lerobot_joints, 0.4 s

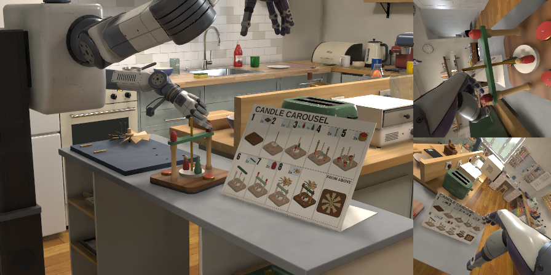R joints 23 102 13 119 99 -84 31, 409 -395 506, 0 0 -100, 100 0 0, 96, tips 15 -12 123, 21 106 124, 4 106 125, -13 107 122, -28 104 102. L joints 53 43 -70 100 93 -32 -101, 568 36 176, 70 -37 -61, 47 88 0, 19, tips 15 -23 124, 15 -71 125, 6 -44 72, -10 -40 63, -22 -40 56. Torso joints 841. Base. Camera -543 -1424 563, 59 78 -23, 80 -60 0
{"right_j1.pos": 22.8, "right_j2.pos": 101.5, "right_j3.pos": 13.5, "right_j4.pos": 118.8, "right_j5.pos": 99.3, "right_j6.pos": -83.8, "right_j7.pos": 31.1, "right_grip.pos": 100, "right_thumb_x.pos": 14.9, "right_thumb_y.pos": -12.0, "right_thumb_z.pos": 123.1, "right_index_x.pos": 21.1, "right_index_y.pos": 105.6, "right_index_z.pos": 124.2, "right_middle_x.pos": 3.9, "right_middle_y.pos": 106.3, "right_middle_z.pos": 125.3, "right_ring_x.pos": -12.5, "right_ring_y.pos": 106.7, "right_ring_z.pos": 121.6, "right_little_x.pos": -28.1, "right_little_y.pos": 104.3, "right_little_z.pos": 102.2, "left_j1.pos": 52.6, "left_j2.pos": 42.7, "left_j3.pos": -70.1, "left_j4.pos": 100.2, "left_j5.pos": 93.4, "left_j6.pos": -32.1, "left_j7.pos": -101.4, "left_grip.pos": 20, "left_thumb_x.pos": 14.8, "left_thumb_y.pos": -23.2, "left_thumb_z.pos": 124.1, "left_index_x.pos": 15.3, "left_index_y.pos": -70.7, "left_index_z.pos": 125.4, "left_middle_x.pos": 6.2, "left_middle_y.pos": -43.6, "left_middle_z.pos": 72.3, "left_ring_x.pos": -9.8, "left_ring_y.pos": -40.5, "left_ring_z.pos": 63.2, "left_little_x.pos": -21.8, "left_little_y.pos": -39.6, "left_little_z.pos": 55.9, "t1.pos": 840.8, "forward.pos": 0.0, "left.pos": 0.0, "turn_left.pos": 0.0}

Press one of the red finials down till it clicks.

{"right_j1.pos": 22.8, "right_j2.pos": 101.5, "right_j3.pos": 13.5, "right_j4.pos": 118.8, "right_j5.pos": 99.3, "right_j6.pos": -83.8, "right_j7.pos": 31.1, "right_grip.pos": 100, "right_thumb_x.pos": 14.9, "right_thumb_y.pos": -12.0, "right_thumb_z.pos": 123.1, "right_index_x.pos": 21.1, "right_index_y.pos": 105.6, "right_index_z.pos": 124.3, "right_middle_x.pos": 3.9, "right_middle_y.pos": 106.3, "right_middle_z.pos": 125.3, "right_ring_x.pos": -12.6, "right_ring_y.pos": 106.7, "right_ring_z.pos": 121.6, "right_little_x.pos": -28.2, "right_little_y.pos": 104.3, "right_little_z.pos": 102.2, "left_j1.pos": 52.7, "left_j2.pos": 42.9, "left_j3.pos": -70.0, "left_j4.pos": 100.6, "left_j5.pos": 93.3, "left_j6.pos": -32.2, "left_j7.pos": -101.1, "left_grip.pos": 20, "left_thumb_x.pos": 14.9, "left_thumb_y.pos": -22.2, "left_thumb_z.pos": 124.1, "left_index_x.pos": 15.2, "left_index_y.pos": -70.4, "left_index_z.pos": 125.4, "left_middle_x.pos": 6.2, "left_middle_y.pos": -43.6, "left_middle_z.pos": 74.3, "left_ring_x.pos": -9.8, "left_ring_y.pos": -40.5, "left_ring_z.pos": 65.6, "left_little_x.pos": -21.0, "left_little_y.pos": -39.5, "left_little_z.pos": 59.1, "t1.pos": 840.8, "forward.pos": 0.0, "left.pos": 0.1, "turn_left.pos": 0.0}
